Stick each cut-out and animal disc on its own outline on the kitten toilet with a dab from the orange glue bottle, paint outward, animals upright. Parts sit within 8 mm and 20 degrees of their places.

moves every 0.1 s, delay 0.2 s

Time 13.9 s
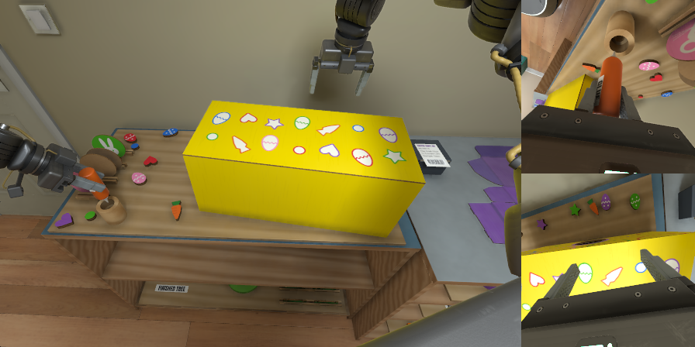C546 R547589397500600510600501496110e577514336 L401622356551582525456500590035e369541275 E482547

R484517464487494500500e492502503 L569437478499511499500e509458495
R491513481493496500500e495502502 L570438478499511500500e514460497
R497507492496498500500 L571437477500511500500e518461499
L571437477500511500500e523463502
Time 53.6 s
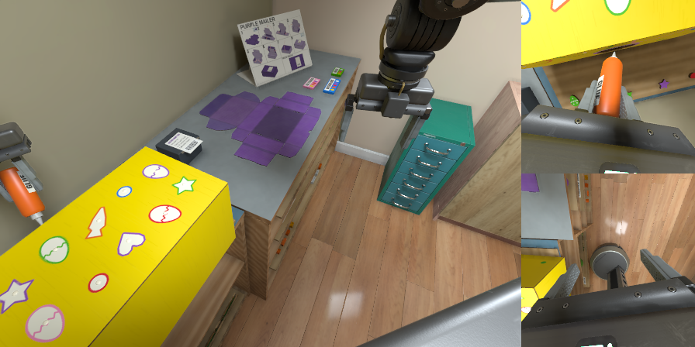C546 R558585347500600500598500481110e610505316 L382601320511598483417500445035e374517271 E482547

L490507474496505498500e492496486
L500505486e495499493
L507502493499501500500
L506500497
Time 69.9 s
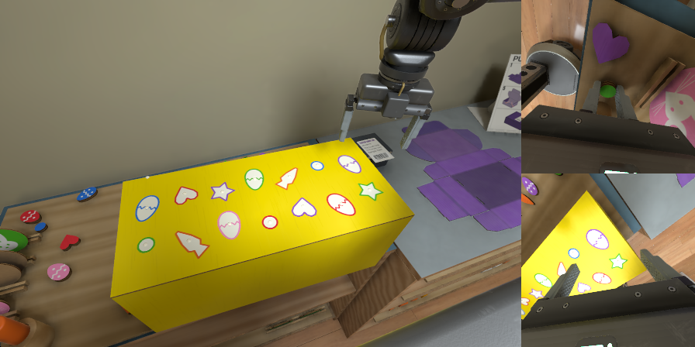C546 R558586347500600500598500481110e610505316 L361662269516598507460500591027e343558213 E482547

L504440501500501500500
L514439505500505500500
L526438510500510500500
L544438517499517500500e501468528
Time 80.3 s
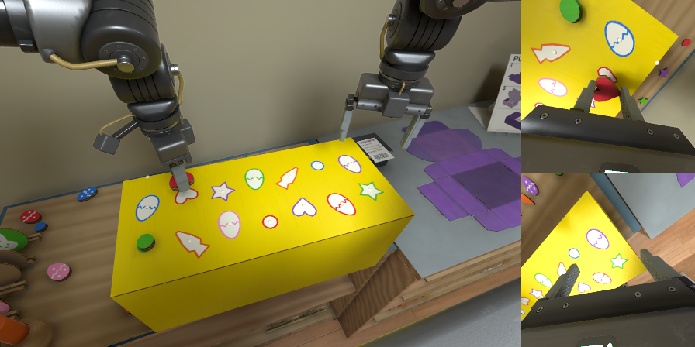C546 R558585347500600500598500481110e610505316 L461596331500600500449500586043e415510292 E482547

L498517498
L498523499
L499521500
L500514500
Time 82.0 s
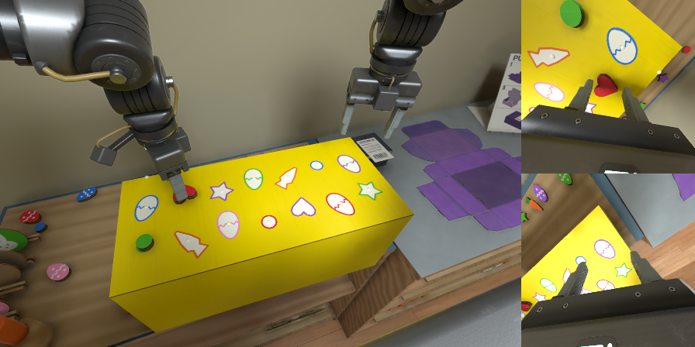C546 R554587360501600506599500488069e602505321 L455594328500600500443500582053e409508289 E482547

R477554573513487500500e470544537 L434476465500481500500e442484455
R477561575513487501500e472556536 L432491464499480500500e445490453
R478565575512487501500 L432499464499480500500e449494451
R478564574512487501500e465559527 L433501464499480500500e451501450
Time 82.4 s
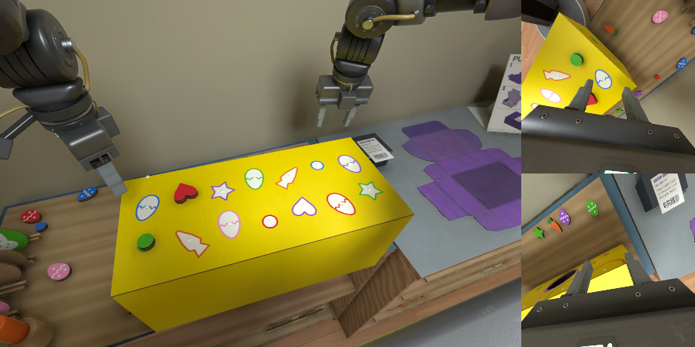C546 R545606389498598521600500507059e590520336 L431583315500600501424499565053e389499271 E482547

R480562565512489502500 L434500464499480500500e453508450
R483564554510491502500 L432500463499480500500e456512448
R489560534507494502500 L436500465499481500500e465509448
R495555516504497501500 L441501468500483501500e474505451
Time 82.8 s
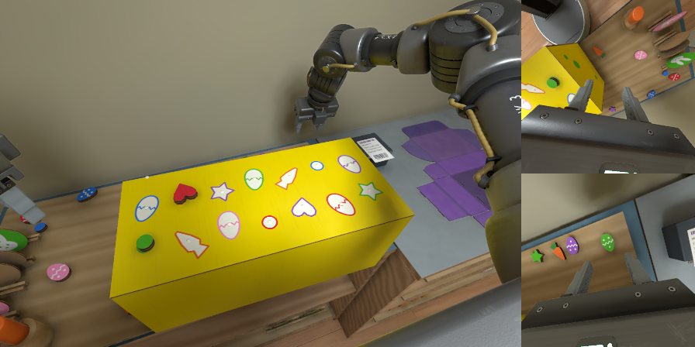C546 R536632416492594533597500522059e574543345 L403583300501600500409500541053e369501249 E482547

R500540504 L458504476500487501500e483505466
R501524501 L475506485500492501500e489506481
R500510501 L489505494
hold
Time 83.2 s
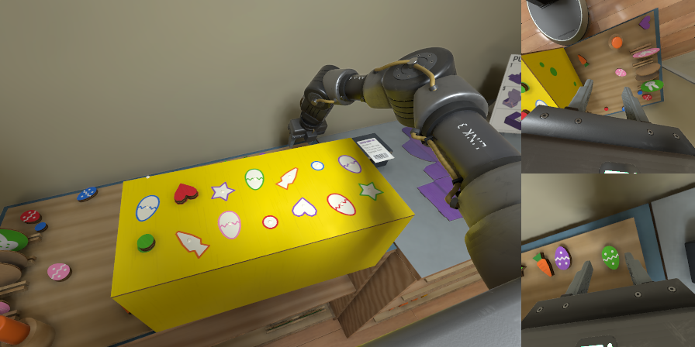C546 R535649420491593536597500525059e568556346 L385585290501600501403500523053e360504234 E482547

hold
hold
hold
hold
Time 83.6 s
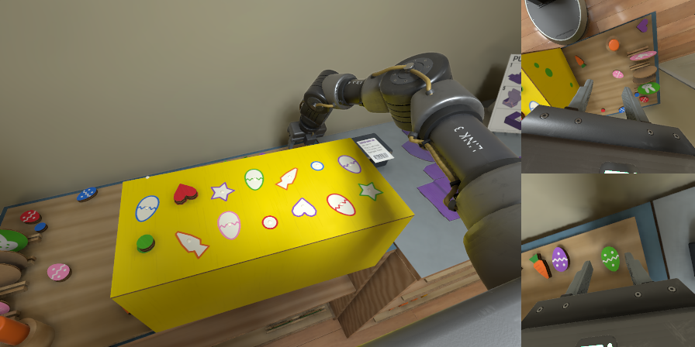C546 R535650420491593536597500525059e568557346 L384585290500600500403500523053e360504234 E482547

R500503500500501500500
R500507500
R500516499500502500500
R500524499
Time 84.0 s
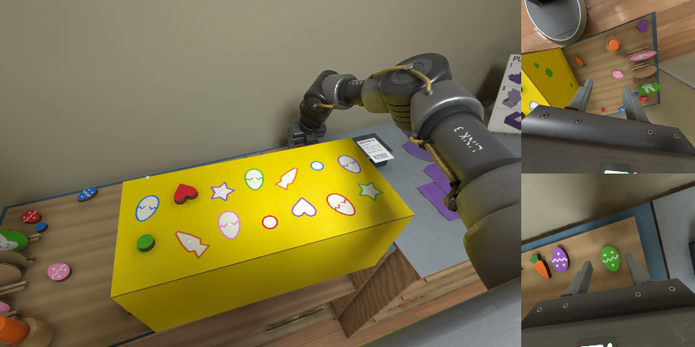C546 R535651420491593536597500524059e568558346 L384585290500600500403500523053e360504234 E482547

R500530499
R500528500
R500521500
R500511500
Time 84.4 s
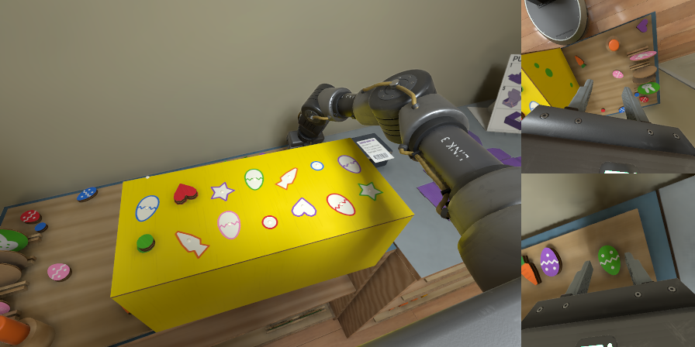C546 R535662420491593536597500523059e565567345 L384585290500600500403500523053e360504234 E482547

R500504500
hold
hold
R500500500500500500478
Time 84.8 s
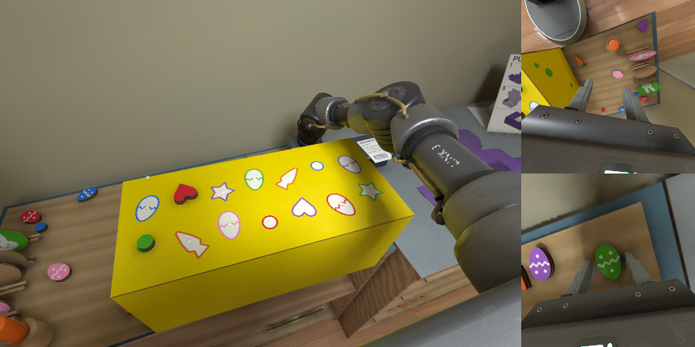C546 R535665420491593536597500523059e563569345 L384585290500600500403500523053e360504234 E482547

hold
hold
hold
hold
hold
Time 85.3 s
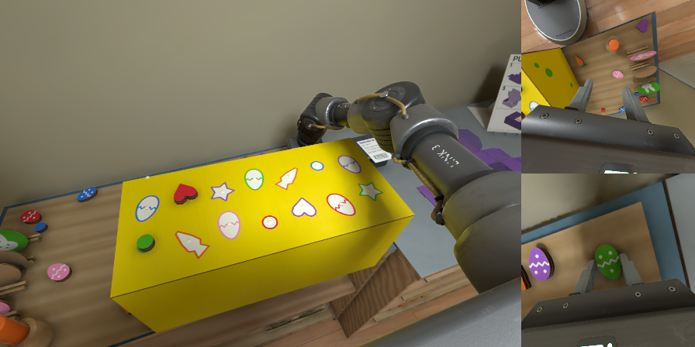C546 R535665420492593536597500523040e563569345 L384585290500600500403500523053e360504234 E482547

R500493500500500500495
R500485500
R500466500
R498451496
R493438485500502500500
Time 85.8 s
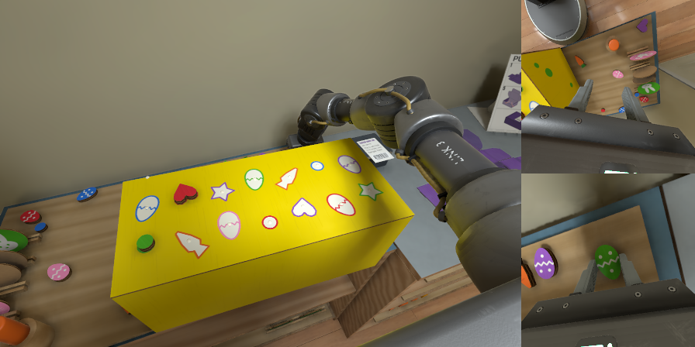C546 R535659420492593537597500523040e566564345 L384585290500600500403500523053e360504234 E482547

R485436469499504500500
R476434452499505500500
R470435440499506500500e512449492
R467434433499507500500e502447490
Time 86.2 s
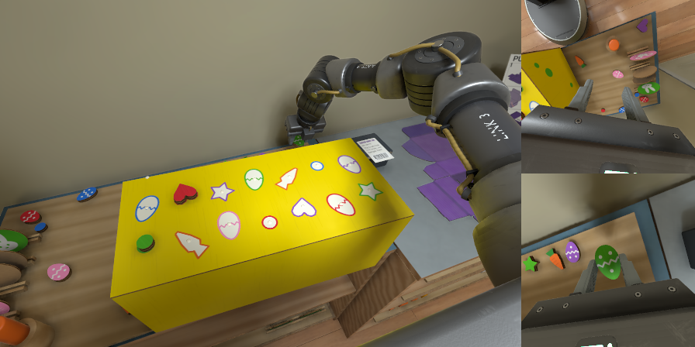C546 R529634409493593537598500518040e575544345 L384585290500600500403500523053e360504234 E482547

R467435431499508499500e491448489
R466434431499508499500e480444486
R467436432499508499500e469433478
R467439432499508500500e463429470
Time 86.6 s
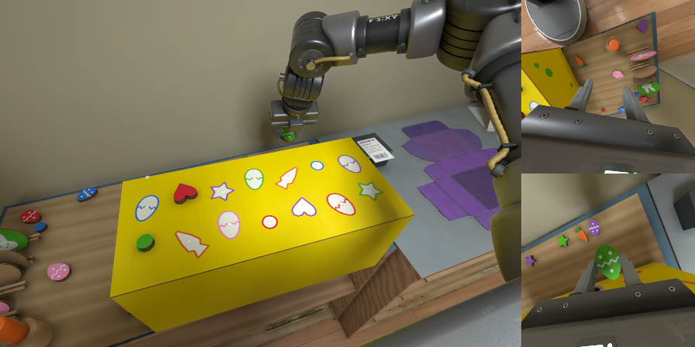C546 R516607382496592538600500508040e573523340 L384585290500600500403500523053e360504234 E482547

R467449431499508500500e459433464
R469480433499508499500e455459473
R472509439499507499500e451485486
R479523456498505499500
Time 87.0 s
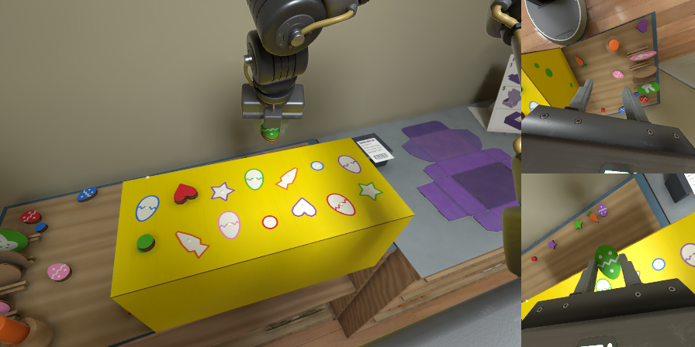C546 R503588355501592539600500497040e558498328 L384585290500600500403500523053e360504235 E482547

R487521474498503500500
R495513489
hold
hold
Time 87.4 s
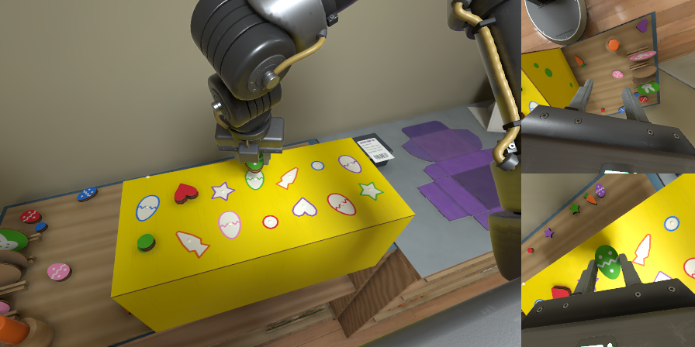C546 R497595342503593537600500492040e546499327 L384585290500600500403500523053e360504234 E482547

R500500499
hold
R499503500500499500500
R500506500500497500500
